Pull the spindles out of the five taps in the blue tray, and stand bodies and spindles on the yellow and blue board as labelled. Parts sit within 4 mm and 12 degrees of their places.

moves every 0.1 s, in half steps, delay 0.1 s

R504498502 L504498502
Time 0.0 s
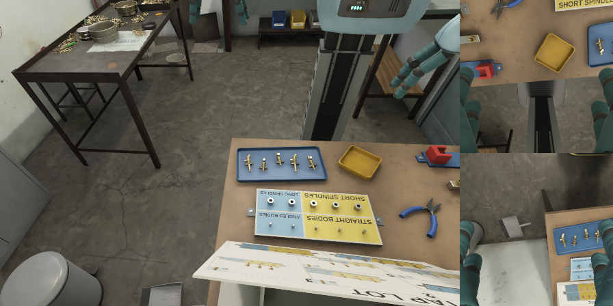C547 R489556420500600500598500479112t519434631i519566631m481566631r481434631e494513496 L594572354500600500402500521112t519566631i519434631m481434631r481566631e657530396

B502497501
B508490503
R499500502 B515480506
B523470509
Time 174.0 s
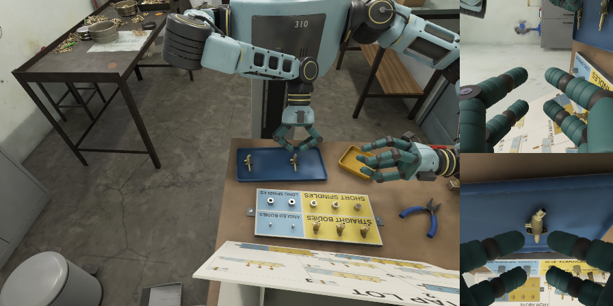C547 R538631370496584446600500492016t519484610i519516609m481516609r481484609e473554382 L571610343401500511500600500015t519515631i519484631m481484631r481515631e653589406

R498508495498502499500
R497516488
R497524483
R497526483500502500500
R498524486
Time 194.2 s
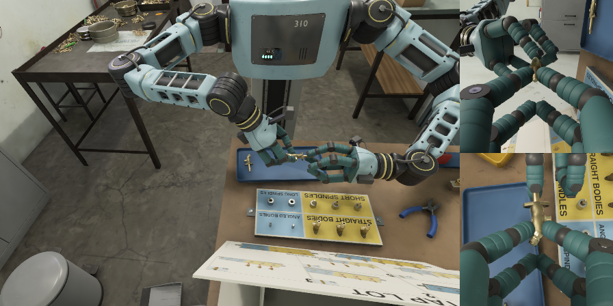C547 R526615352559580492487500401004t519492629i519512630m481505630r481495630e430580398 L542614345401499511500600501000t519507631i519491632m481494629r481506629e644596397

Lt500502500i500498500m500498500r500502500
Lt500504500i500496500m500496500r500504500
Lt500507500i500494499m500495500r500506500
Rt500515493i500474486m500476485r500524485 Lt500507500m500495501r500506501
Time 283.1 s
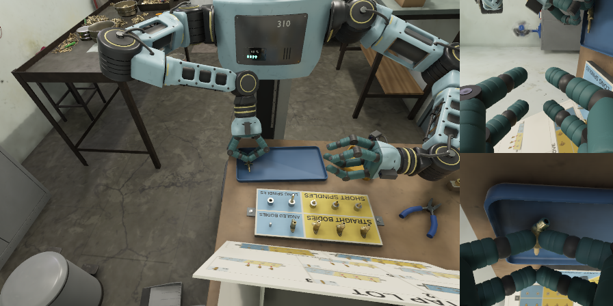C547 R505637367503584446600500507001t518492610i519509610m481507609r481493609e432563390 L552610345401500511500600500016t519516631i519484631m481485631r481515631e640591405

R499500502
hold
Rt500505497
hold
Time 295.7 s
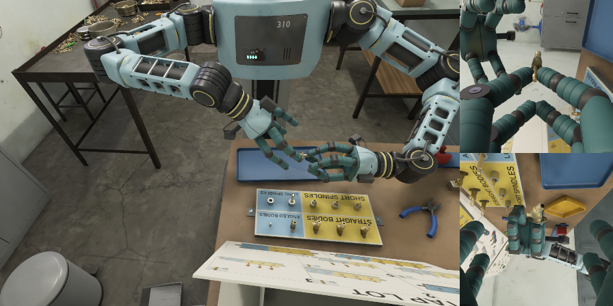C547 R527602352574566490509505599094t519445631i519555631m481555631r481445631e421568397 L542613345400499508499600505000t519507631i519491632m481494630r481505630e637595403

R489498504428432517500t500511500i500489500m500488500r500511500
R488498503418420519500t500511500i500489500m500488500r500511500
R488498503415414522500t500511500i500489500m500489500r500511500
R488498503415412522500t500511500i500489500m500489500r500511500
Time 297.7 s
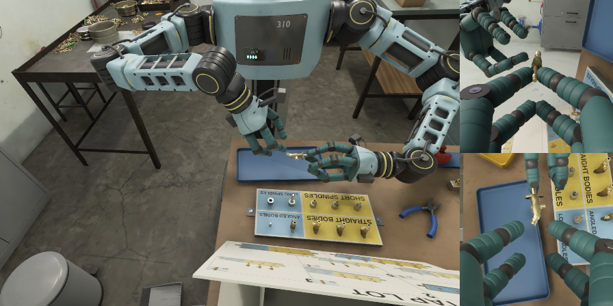C547 R520604353556583494485503401021t519481631i519519631m481519631r481481631e424573394 L542613345400499508499600505000t519507631i519491632m481494630r481505630e637594403

R514522502
hold
R503506503
hold
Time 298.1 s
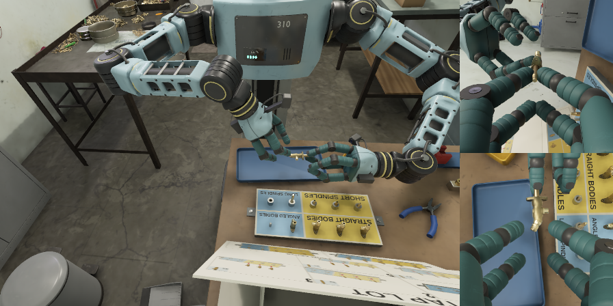C547 R523608353555583494489500401021t519481631i519519631m481519631r481481631e426574393 L542613345400499508499600505000t519507631i519491632m481494630r481505630e637594403

hold
hold
R503508499503498497500
R508520497505496494500
R515528496508494493500
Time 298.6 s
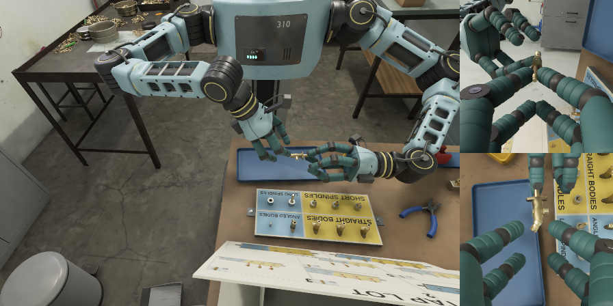C547 R523608353556583494489500401021t519481631i519519631m481519631r481481631e426575393 L542613345400499508499600505000t519507631i519491632m481494630r481505630e637594403

R518532495508494493500
R519528498
R513522500
R508514502
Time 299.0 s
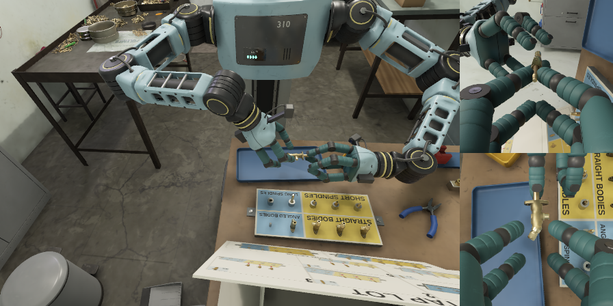C547 R525613352559581499492505400021t519481631i519519631m481519631r481481631e428578392 L542613345400499508499600505000t519507631i519491632m481494630r481505630e637594403

hold
R501502503
Rt500504500i500495500m500495500r500505500
hold
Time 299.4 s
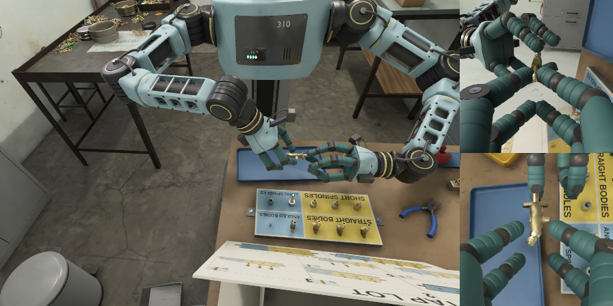C547 R527615352559581500492505400021t519481631i519519631m481519631r481481631e429579392 L542613345400499508499600505000t519507631i519491632m481494630r481505630e637594403

Rt500504500m500495500
Rt500505500i500495500m500495500r500505500
Ri500501500m500495500r500505500
Rt500499500i500501500m500495500r500505500
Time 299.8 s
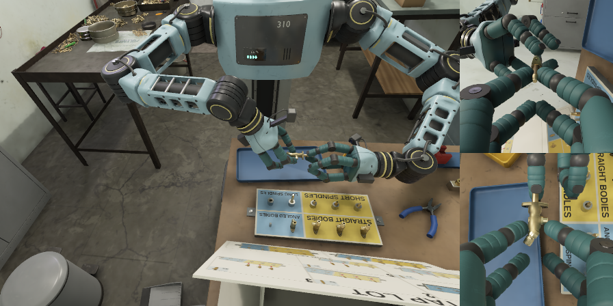C547 R527615352559581500492505400013t519486631i519515631m481514631r481486631e429579392 L542613345400499508499600505000t519507631i519491632m481494630r481505630e637594403

Rt500499500m500495500r500505500
Rm500495500r500505500
Rm500495500r500505500
Rt500501500i500498500m500499500r500501500
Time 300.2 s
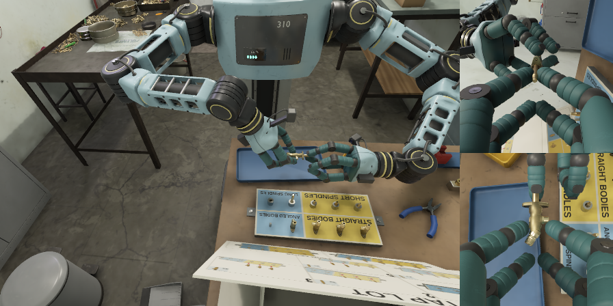C547 R527615352559581500492505400014t519486631i519516631m481508631r481491631e429579392 L542613345400499508499600505000t519507631i519491632m481494630r481505630e637594403

Rt500509497i500486495m500488494r500511494
Rt500517492i500475487m500477485r500523486
Rt500513494i500479490m500480488r500519489
Rt500512494i500480490m500480488r500520488
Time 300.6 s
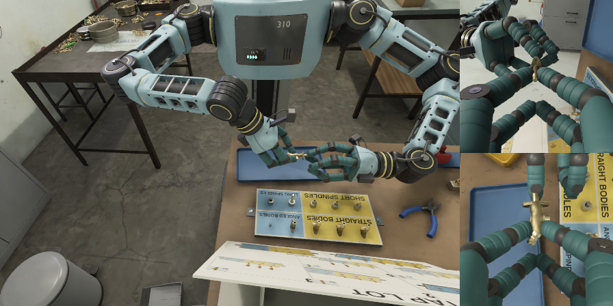C547 R527615352559581500492505400005t519490630i519511630m481505630r481494630e429579392 L542613345400499509499600505000t519507631i519491632m481494630r481505630e637594403

Rt500514493i500478488m500477486r500523486
Rt500516492i500474486m500474483r500526483
Rt500518490i500471483m500471480r500529480
Rt500520489i500469480m500469477r500531477
Li500519490m500512494r500488494
Ri500468479m500468476
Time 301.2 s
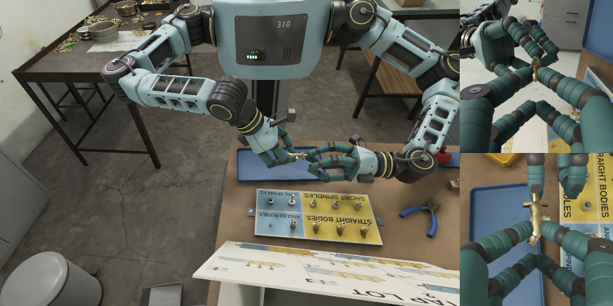C547 R527615352559581499492505400004t519490629i519511630m481505630r481495630e429579392 L542613345400499509499600505000t519508631i519491632m481494630r481505630e637594403

Rt500520489r500531477
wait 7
Lt500495498i500509495m500506497r500494497
Lt499500500i500501500m500501500r500501500
Lt500502500i500498500m500498500r500502500
Lt500504500i500496500m500496500r500504500
Lt500507499i500494499m500494500r500506500
Rt500515492i500475486m500475483r500525484 Lm500494500
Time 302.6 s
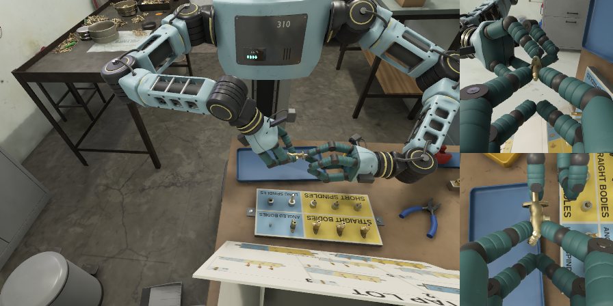C547 R527615352559581500492505400004t519490629i519511630m481505630r481495630e429579392 L542613345400499508499600505005t519510631i519489632m481492630r481508630e637594403

Rt500509496i500483492m500483490r500517491 Lt500504500i500497500m500495501r500505501
Rt500508497i500486494m500485492r500514493 Lt500501500
Lm500498501r500502501
Rr500515492 Li500501500
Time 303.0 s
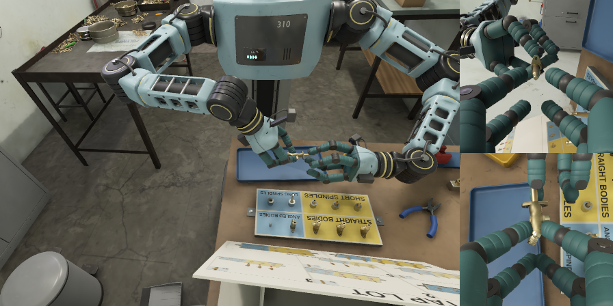C547 R527615352559581500492505400005t519490630i519511630m481505630r481494630e429579392 L542613345400499508499600505015t519516631i519484631m481486631r481513631e637594403

Lr500501500
Lm500499500
L508498502
L520498500
L533498500
L539500501
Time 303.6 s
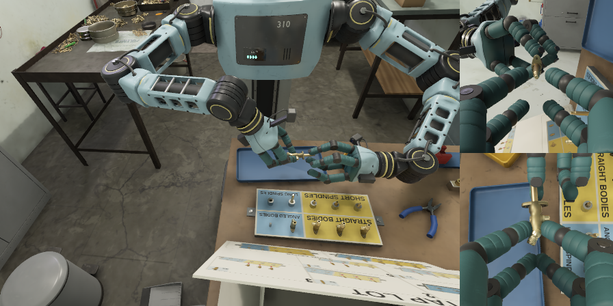C547 R527615352559581500492505400006t519489630i519511630m481505630r481494630e429579392 L543613345400499508499600505014t519516631i519485631m481485631r481515631e637594403

L535500501
hold
hold
hold
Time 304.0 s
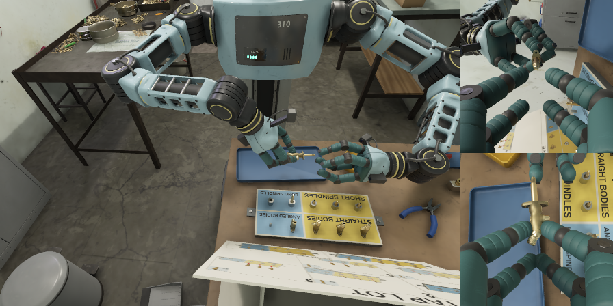C547 R527615352559581500492505400006t519489630i519511630m481505630r481494630e429579392 L549613345400499508499600505014t519516631i519485631m481485631r481515631e639593405

hold
R492502498 L499488502486498491500t500495500i500505500m500505500r500495500
R485504495500502500500 L497476501471496482500
R473510487500506500500 L491466500444492468500i500505500m500505500
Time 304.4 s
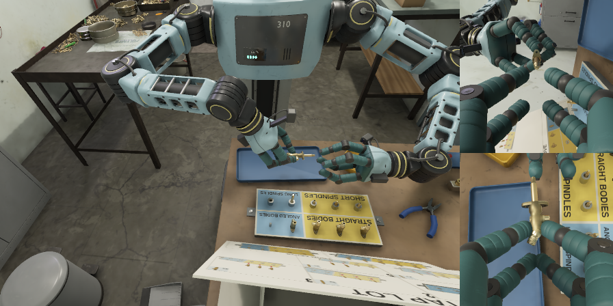C547 R526615351559581500492505400006t519489630i519511630m481505630r481494630e429579392 L549613345400501508501600502011t519513631i519487631m481487631r481513631e639593405

R462514482497508501500 L484462497422492455500t500495500i500506500m500505500r500495500
R454518476497510503500 L467472489407496444500t500495500i500506500m500505500r500495500
R450522475497510503500 L456486482400502436500i500506500m500505500
R448522474498510504500 L443498476399510429500t500499500i500502500m500501500r500499500
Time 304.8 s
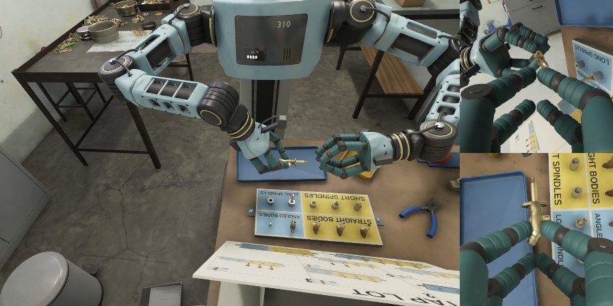C547 R521617348558581496488504401006t519490630i519511630m481505630r481494630e426580393 L546609344404526500525590464000t519508631i519493631m481492631r481508631e642586407

R448522474498510504500 L438504471400518425500t500496499i500507497m500506498r500494498
R448522474498510504500 L435506470406526423500e456468424
R448522474498510504500 L433508469410532419500t500493497i500511495m500511495r500490495
R448522474498510504500 L433510469416540415500t500496499i500506498m500505498r500495498
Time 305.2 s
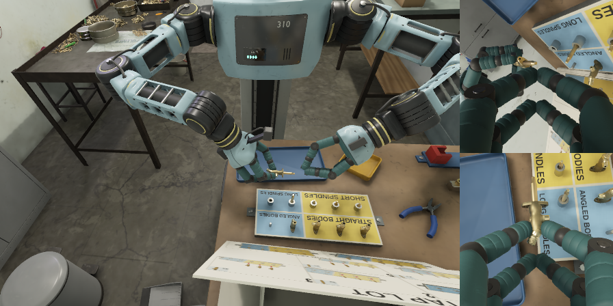C547 R513621344557582493483503402006t519490630i519511630m481505630r481494630e423581396 L537611339420558487545545423000t519507631i519494631m481494631r481506631e639582400

R448522474497512503500 L433512469422544411500m500505498
R454526476497512503500 L437520475431550406500t500497499
R459530479497512503500 L441528484439554403500i500506497
R471538487498510504500 L452540493449560401500
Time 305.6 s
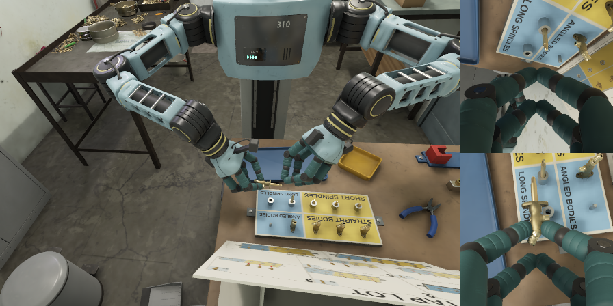C547 R505625339555583488477502403006t519490630i519511630m481505630r481494630e420582399 L527614334448581474531490405000t519507632i519494632m481494631r481506631e626577385

R484542492498510504500 L462548500459560404500t500497498
R493540497499508502500 L476548504470552418500
R500532500497506501500e498506504 L487540505479540435500
R502520501 L496526505488524459500i500505498
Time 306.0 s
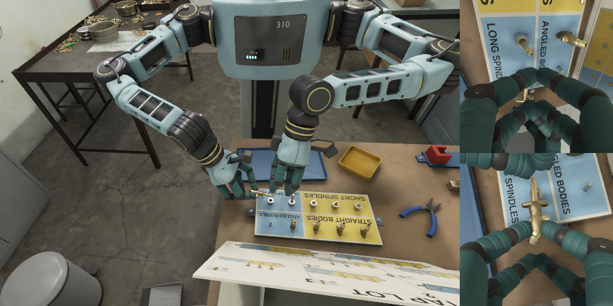C547 R502631337553583485472501404006t519490630i519511630m481505630r481494630e419584400 L522622333481592466489463408000t519507631i519495631m481494631r481506631e608571373

L500512504495512478500
Lt500497499
R501500503 Lm500504498r500496498
L501500503
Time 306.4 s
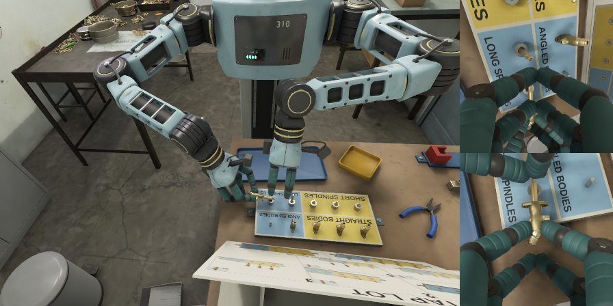C547 R503633337553583484471500404006t519490630i519511630m481505630r481494630e419584400 L522624334491593464477463410000t519507631i519494631m481494631r481506631e601569371

hold
Ri501485493 Li500504498
Ri501485493 Lt500498499
Ri501485493 L504500502
R504498502i501485493
Ri501485493
Ri501485493 Li500504498
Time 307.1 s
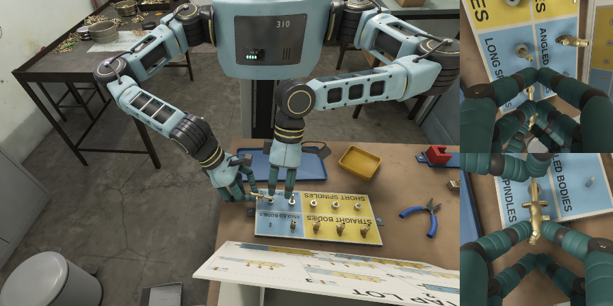C547 R503633337553583484471500404006t519490630i519511630m481505630r481494630e419584400 L522624334491593464477463410000t519507631i519494631m481494631r481506631e601569371

Ri501485493 Lm500504498
Ri501485493
Ri501485493
Ri501485493 Lr500497498
R502500501i501485493 L501502503
R504502502502502501500i501485493 L501510503
R504504500i501485493 L500518504m500503498
R506504501i502485493 L500524504
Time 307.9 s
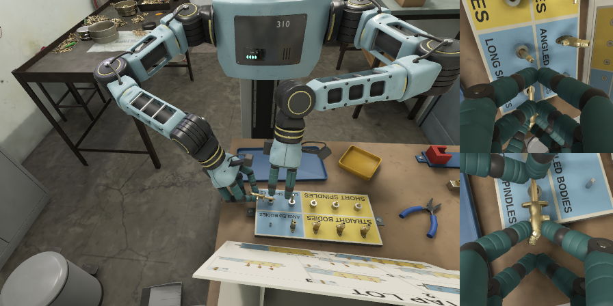C547 R503633337553583484471500404006t519490630i519511630m481505630r481494630e419584400 L522625334491593464477463410000t519507631i519494631m481494631r481507630e601570371

R504504500i502485493 L500524504
Ri502485493 L501522503
Ri502485493 L501516503i500503498e498500499
R501500503i502485493 L500512504
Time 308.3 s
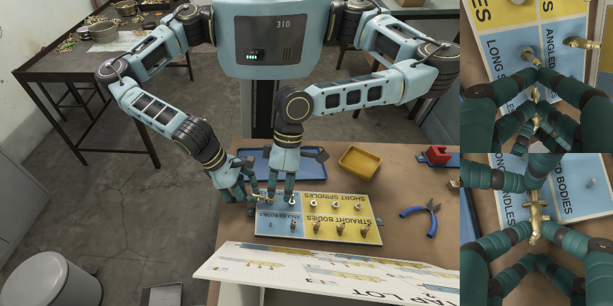C547 R504634337552584484470501405006t519490630i519511630m481505630r481494630e420584399 L522628334491593464477463410000t519507631i519494631m481494630r481507630e601571371

Ri502485493 L501510507
Ri502485493 L503508508
Ri502485493 L503510508
Ri502485493 L502514505
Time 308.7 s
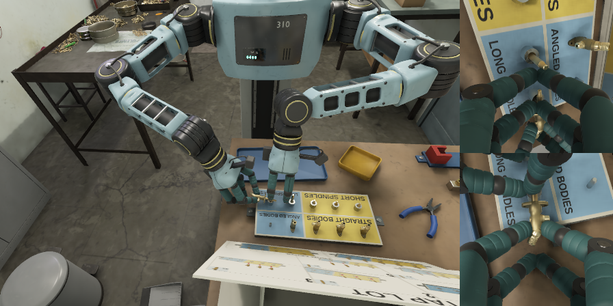C547 R504634337553584484470501405006t519489630i519511630m481505630r481494630e420584399 L522630334491593464477463410000t519507631i519494631m481494630r481507630e601571371

R502500501i502485493 L502520505
Ri502485493 L503524503m500503499
R502500501i502486493 L503528503m500503499r500494499
Ri502485493 L502532501
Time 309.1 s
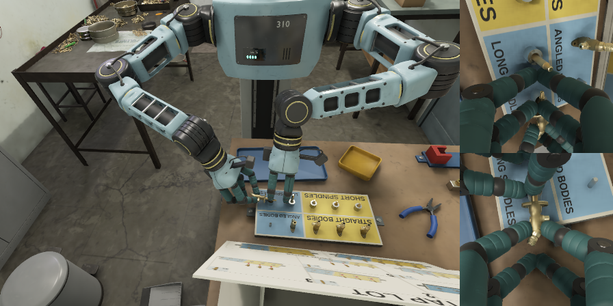C547 R504635337552584484470501405006t519489630i519511630m481505630r481494630e420585399 L522631335490592463478462410000t519507631i519494631m481495630r481509630e602572371

Ri502485493 L502532501m500503499r500493499
Rt500510496i502483493m500483491r500517491
Rt500512494i502480490m500479488r500520488
Rt500515493i502476487m500476485r500524485
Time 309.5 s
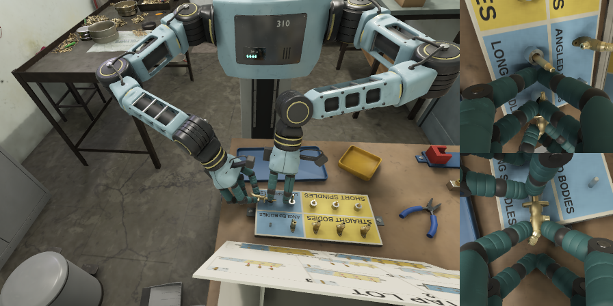C547 R504635337552584484470500405006t519490630i519511630m481505630r481494630e420585399 L522632335489592462478460411000t519507631i519494631m481496629r481509629e602572372

Rt500517491i502473484m500473482r500527482
Rt500519490i502470481m500471479r500529480
Rt500520488i501467478m500468476r500532476
Ri501468478 Lr500492500
Ri501467478
Rt500520489i501467478
Ri501467479 Lm500503499
Ri501467479 L504532502
Ri501467478 L504536502i500504498
R500498500i501467478
R498498499i501467478 L502538501
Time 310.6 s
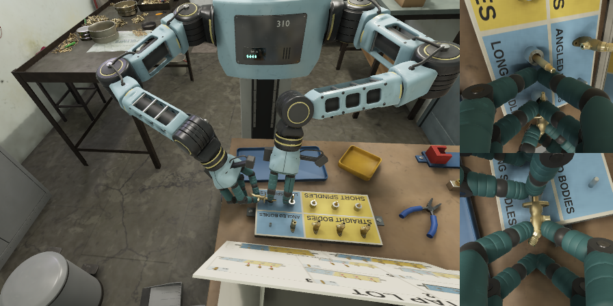C547 R504635337552584484470500405004t518491629i519511630m481505630r481495630e420585399 L522632335488592462478460411000t519507631i519494631m481496629r481509629e602573372

R494498499i501467478
R490498502i501467478
R486498502i501467478
R483498503i501467478 L504536502
R480498504i501467478
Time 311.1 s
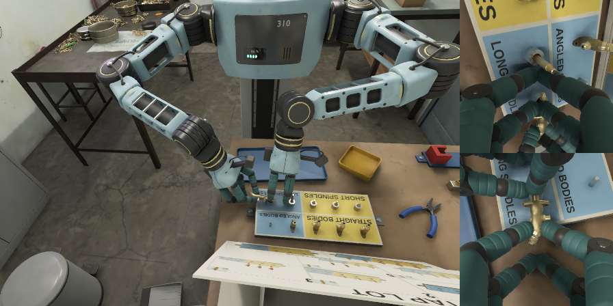C547 R504635338552584484470500405004t519491629i519511630m481505630r481495630e420585400 L522632335488592462478460411000t519507631i519494630m481496629r481510628e602573372

Ri501467478 L504536502
Ri501467478 L504536500504500491500t500499499m500503500
Rt500518491i502470481m500471479r500529480
Rt500512495i502478488m500478487r500521487 Lm500503499r500491500
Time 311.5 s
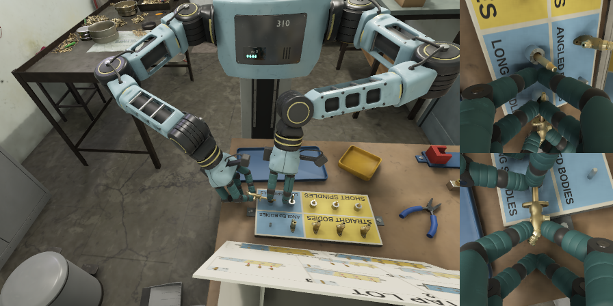C547 R501634338552584484470500405004t519491629i519511630m481505630r481495630e419584401 L521632335488592462478460411000t519507631i519494630m481496630r481510629e602573372

Rt500507497i502485493m500485492r500515492 Lt500498499m500503499
Ri502485493
Rt500508497i502485493
Ri502485493
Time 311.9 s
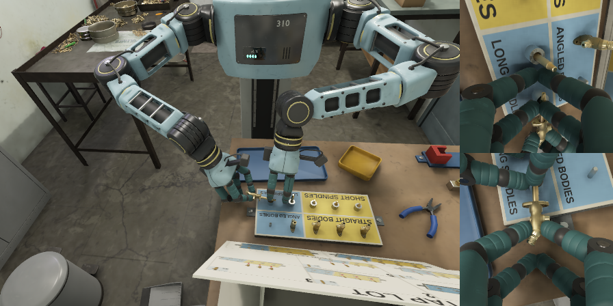C547 R501634338552584484470500405005t519489630i519511630m481505630r481495630e418585401 L522632335488591461478460411000t519507630i519494630m481497630r481510629e602573372

Ri502485493
Rt500509496i502485493
Ri502485493
Ri502485493
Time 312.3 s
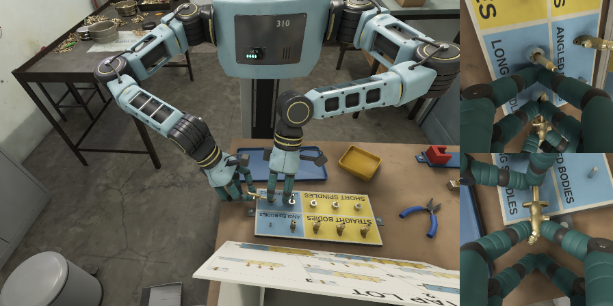C547 R501634338552584484470500405006t519489630i519511630m481505630r481494630e418585401 L522632335488591461478460411000t519507630i519494630m481497630r481510629e602573372

R501502494i502485493
R502504492i502485493
Ri502485493
Ri502485493
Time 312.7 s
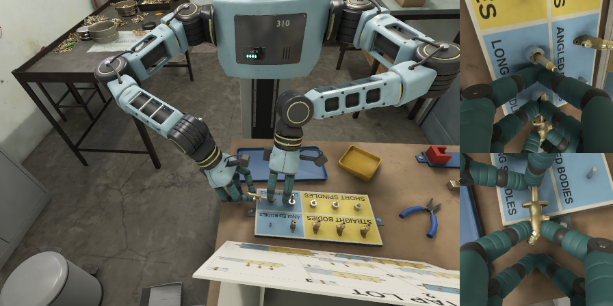C547 R501634338553584484470500404005t519489630i519511630m481505630r481494630e419585401 L522632335488591461478460411000t519507630i519494630m481497630r481510629e602573372

Ri502485493
Ri502485493
Ri502485493
Ri502485493
R502502496i502485493
R504502495i502485493
R510502493i502485493
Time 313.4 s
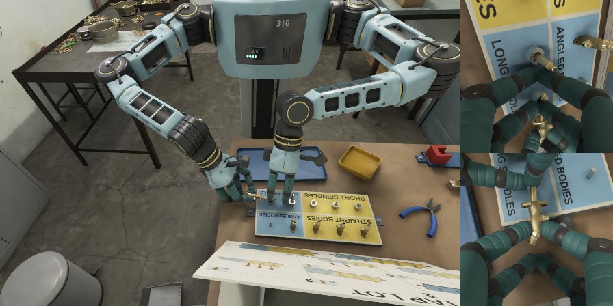C547 R501634338553584484470500404005t518489630i519511630m481505630r481494630e419585401 L522632335488591461478460411000t519507630i519494630m481497630r481510629e602573372

R512502492i502485493
R511502494i502485493 L504534500
R507502494i502485493 L504532500
Rt500510496i502483492m500482491r500517491 L504524500
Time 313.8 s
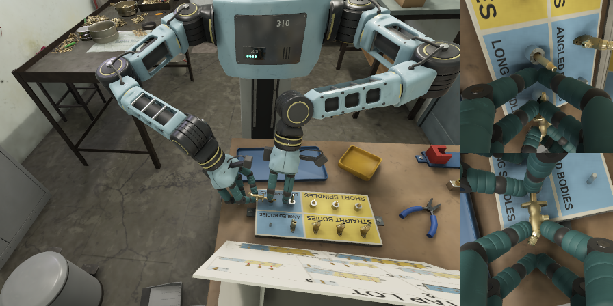C547 R503634337552584484470500404006t518489630i519511630m481505630r481494630e420585400 L522632335488591461478460411000t519507630i519494630m481497630r481510629e602573372

Rt500513495i502480490m500479488r500520489 L504514500
Rt500515493i502477487m500476485r500524486 L504504500
Rt500518491i501474485m500473482r500527483 L504494500
Rt500520489i501471482m500470479r500529479 L504486500t500500499i500501499m500501499r500493500
